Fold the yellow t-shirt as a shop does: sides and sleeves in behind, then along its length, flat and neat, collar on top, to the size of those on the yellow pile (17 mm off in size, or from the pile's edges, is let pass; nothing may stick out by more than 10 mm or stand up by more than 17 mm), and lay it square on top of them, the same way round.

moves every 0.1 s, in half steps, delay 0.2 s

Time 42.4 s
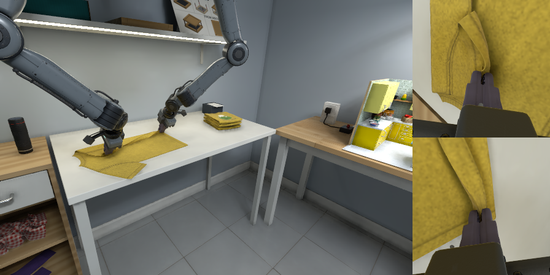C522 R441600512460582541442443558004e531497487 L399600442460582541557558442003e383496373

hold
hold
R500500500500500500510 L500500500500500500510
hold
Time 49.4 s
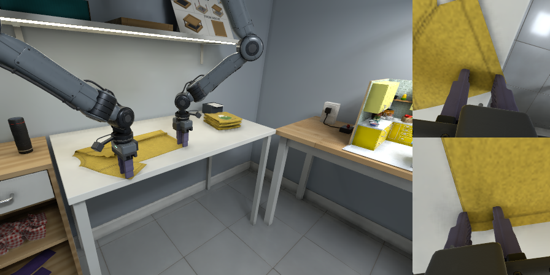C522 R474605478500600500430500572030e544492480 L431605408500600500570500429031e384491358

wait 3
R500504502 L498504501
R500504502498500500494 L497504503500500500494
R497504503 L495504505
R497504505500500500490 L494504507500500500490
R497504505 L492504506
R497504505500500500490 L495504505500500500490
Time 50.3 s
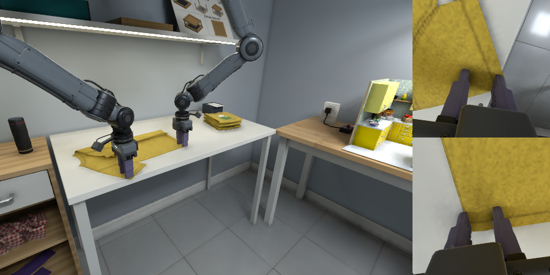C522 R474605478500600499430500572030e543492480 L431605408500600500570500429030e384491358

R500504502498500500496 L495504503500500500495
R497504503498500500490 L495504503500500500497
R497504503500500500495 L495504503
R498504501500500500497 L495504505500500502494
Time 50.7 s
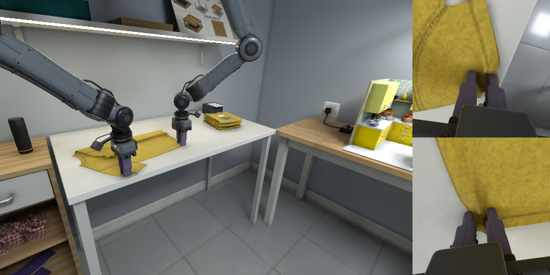C522 R473605479500600499430500571016e543492480 L430605409500600500570500429014e384491358

R497504503 L495504505
R497504505 L493504504
L496504501500500500497
hold
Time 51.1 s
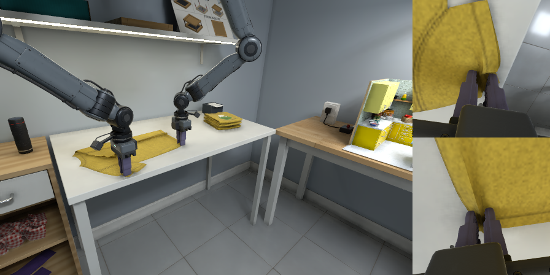C522 R472605480499600500430500571005e543492480 L429605410500600500570500429007e384491358

L498506500500500500503
L498506500500500500495
hold
L498504500
hold
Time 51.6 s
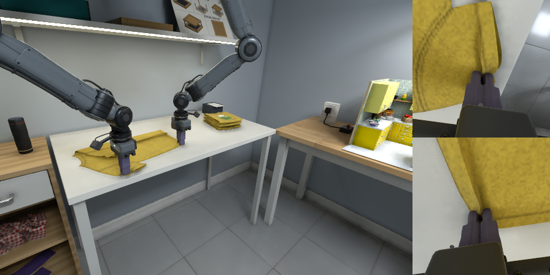C522 R472605480500600499430500571005e542492480 L429605410500600500570500428004e384491358

hold
hold
L498506500
hold
hold
hold
L498504500
hold
R500502500
L498506500
R500504500
hold
L498504500
hold
L498506500
hold
hold
hold
hold
L498504500
hold
L498506500
hold
hold
hold
hold
L498504500
hold
L498506500
hold
hold
hold
hold
L498504500
hold
L498506500
hold
hold
hold
hold
L498504500
hold
L498506500
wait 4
L498504500
hold
L498506500
hold
hold
R500502500500500498500 L498496500
R500498502 L498486501
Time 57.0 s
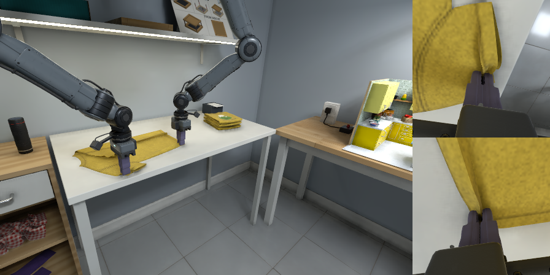C522 R472605480500600499430500571005e542492480 L429605410500600500570500429003e384491358

R498494501499498498500 L497476503498498500500
R498490501497498497500 L495468505497498497500
R495486503497500495500 L490462508497500497500
R495484505495502495500 L487458511495502495500
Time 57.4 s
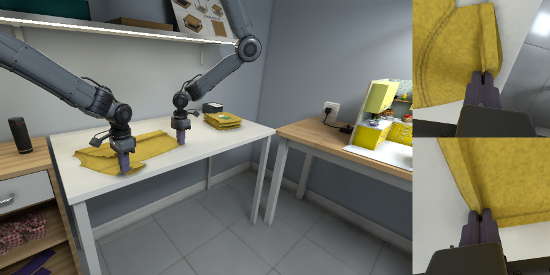C522 R472604480501600499430501571005e542493480 L429602411500600499570499429003e383490357

R495484505493500494500 L484456517493500494500
R492484506493500494500 L478456522493500494500
R492486508493500494500 L475458527494500492500
R491486510494500492500 L472462532494500492500
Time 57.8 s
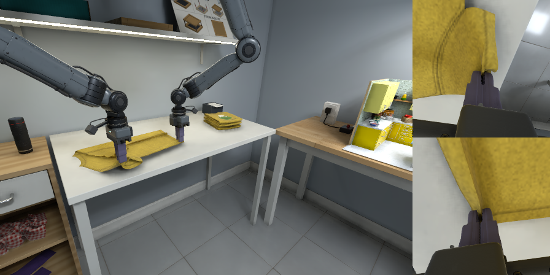C522 R471600481505600495430507571005e541493478 L426592413504600496570494429003e381487353

R489488512494500492500 L469468534491500494500
R487490513494500492500 L466472537491500494500
R488490514492500492500 L462476538492500492500
R488492514492500492500 L458480539492500492500
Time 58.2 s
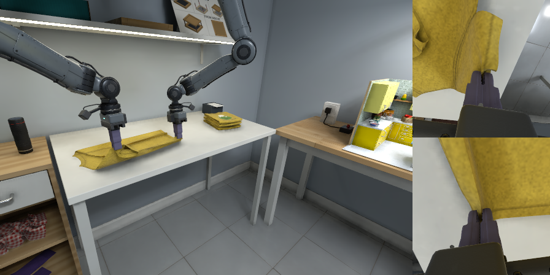C522 R469597483510599490430514571005e537495473 L419583420509599491570487430003e390488351

R488494514492500492500 L458488539491500494500
R488494516492500490500 L457492541491502494500
R486496515492500490500 L457496543490502491500
R484500515492500492500 L459502544490500491500
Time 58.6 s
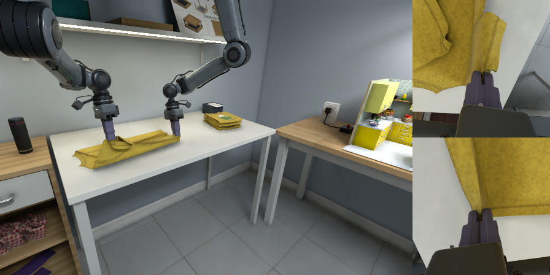C522 R466595487517597483432524569005e526499467 L409579430516597484569478431002e421496367

R487502513492500492500 L461508544491500494500
R487502511492500492500 L459512542491502494500
R487504511492500490500 L462516540490500491500
R489504512490500489500 L464520539490500491500
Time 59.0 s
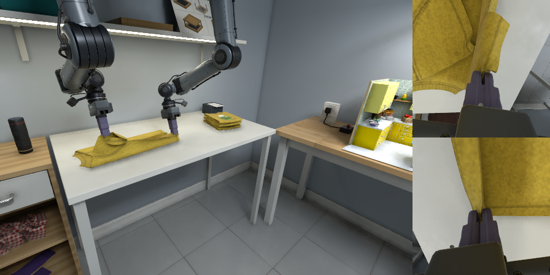C522 R463595489522595478433531568005e518501467 L402579438522595478567469433002e428499385

R489506512490500489500 L465526535492500492500
R489508510490500489500 L469532527492500492500
R492510508492500492500 L476534525490500489500
R494510507492500492500 L480534522490500489500
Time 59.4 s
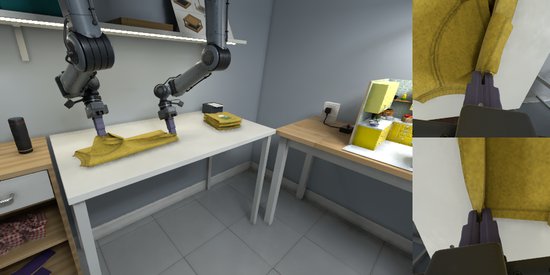C522 R460596492529591471436541565005e508503468 L394584446528591471564460435002e419502400

R495510505492500492500 L484534517492500492500
R495510503492500492500 L487534513493500494500
R498510501492500492500 L489532510494500492500
R499508504494500492500 L495530505494500492500
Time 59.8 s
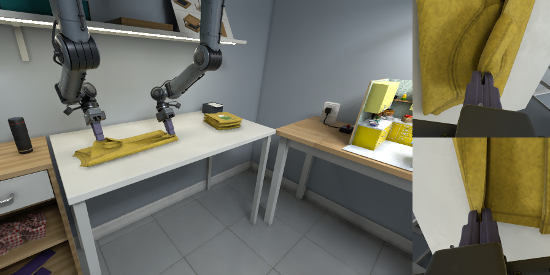C522 R459599493536586464439551561005e498503474 L389593451535586463561449439002e402502410

R500506502495500495500 L497524503495500495500
R500504500495500497500 L498518500497500497500
R500502498497500497500 L500510500
L500504500498500500500
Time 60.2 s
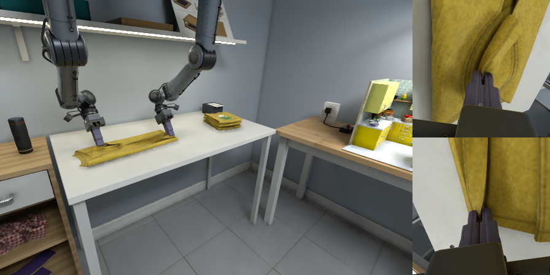C522 R458600494540582460442557559005e494503478 L387599452539583460558444441002e393501415

R500500500 L500500500
hold
L502498500
L505488497502498500500
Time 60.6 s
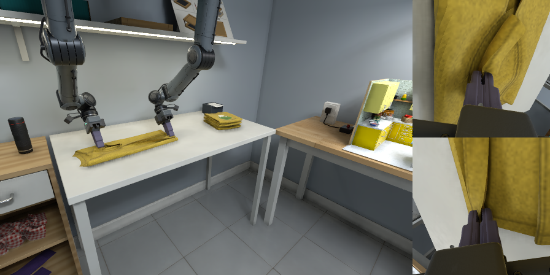C522 R458600494541582459443558558005e494503478 L387600452540582459558443442002e392500416

L510476492504498501500
L516472485504500501500
L519472482503500503500
L519474480
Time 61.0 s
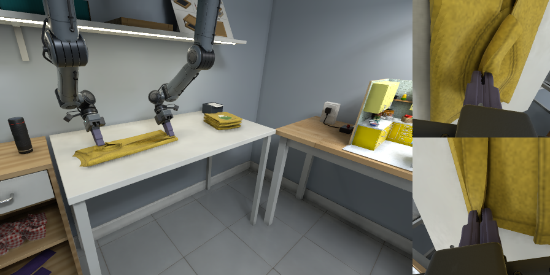C522 R458600494541582459443558558005e493503478 L388597451539583461559444441002e397501413

L520482478501500502500
L513494487
L505506495
L497516505499500498500
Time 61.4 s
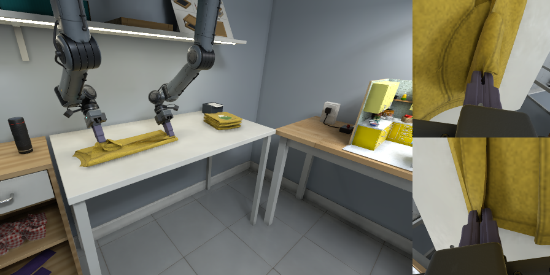C522 R458600494541582459443558558005e493503478 L393591447537585463560447440002e409503407

L492522508497500497500
L490524508497500497500
L492522506499500498500
L495516503499500498500
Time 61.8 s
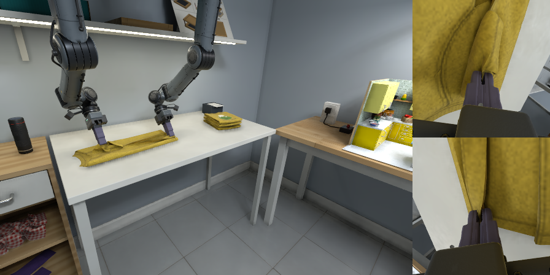C522 R458600494541582459443558558005e494503478 L392595448539584461559445441002e402502409

L498510501497500497500
hold
hold
hold
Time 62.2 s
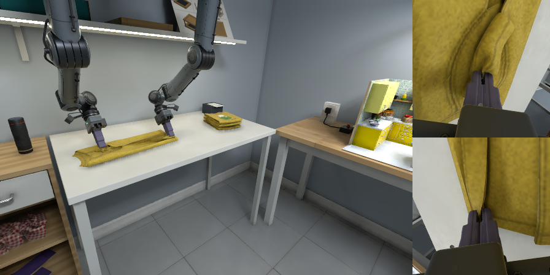C522 R458600494541582459443558558005e494503478 L391598448540582460558443442002e398502412

L500502500
hold
R503498497501500502500 L502494500502500500500
R511492490505500505500 L504482499505502503500
